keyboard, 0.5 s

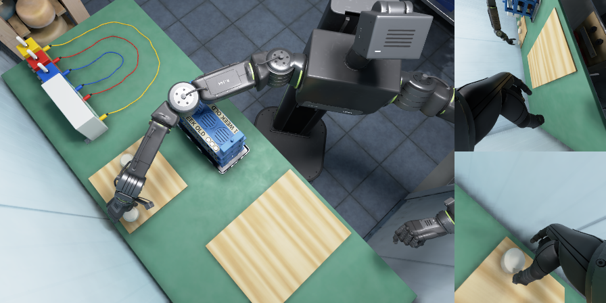R -338 1039 72, -1 100 1, -73 0 -68, 48, tips 13 -2 104, 13 80 106, 5 36 62, -8 34 55, -18 32 50. L 542 915 -24, -11 76 -63, 98 -1 -19, 30, tips 13 -10 104, 13 -68 106, 5 -37 62, -8 -34 56, -18 -32 50. Base. Camera 1123, 1 96 27, 100 -1 0

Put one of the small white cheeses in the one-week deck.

R> f7 e1
